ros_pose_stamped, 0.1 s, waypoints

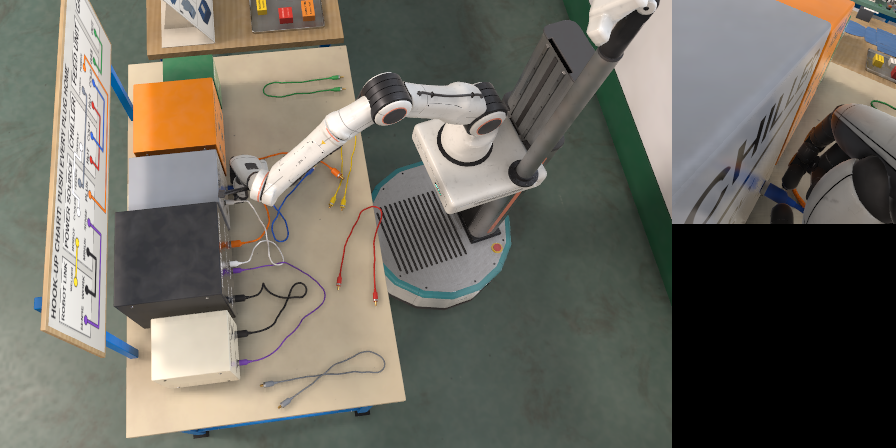R 766 -135 44, 31 -4 -95, -12 -99 0, 7, tips 24 47 153, 25 88 156, 9 63 92, -15 60 81, -32 59 73. Base. Camera 763 695 1683, -15 -35 -93, -94 33 3
pose: {position: {x: 0.7658, y: -0.1347, z: 0.0443}, orientation: {x: 0.986, y: -0.059, z: 0.157, w: 0.009}}
gripper: {position: 0.0071}
thumb: {thumb_x: 0.0239, thumb_y: 0.0470, thumb_z: 0.1530}
index: {index_x: 0.0250, index_y: 0.0879, index_z: 0.1557}
middle: {middle_x: 0.0092, middle_y: 0.0629, middle_z: 0.0918}
ring: {ring_x: -0.0146, ring_y: 0.0601, ring_z: 0.0805}
little: {little_x: -0.0317, little_y: 0.0588, little_z: 0.0732}
base: {forward: 0.0000, left: 0.0000, turn_left: 0.000}

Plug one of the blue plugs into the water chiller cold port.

pose: {position: {x: 0.7556, y: -0.1337, z: 0.0553}, orientation: {x: 0.980, y: -0.071, z: 0.184, w: 0.014}}
gripper: {position: 0.0119}
thumb: {thumb_x: 0.0239, thumb_y: 0.0438, thumb_z: 0.1537}
index: {index_x: 0.0244, index_y: 0.0913, index_z: 0.1558}
middle: {middle_x: 0.0093, middle_y: 0.0614, middle_z: 0.1021}
ring: {ring_x: -0.0146, ring_y: 0.0588, ring_z: 0.0874}
little: {little_x: -0.0305, little_y: 0.0567, little_z: 0.0800}
base: {forward: 0.0001, left: 0.0000, turn_left: 0.000}
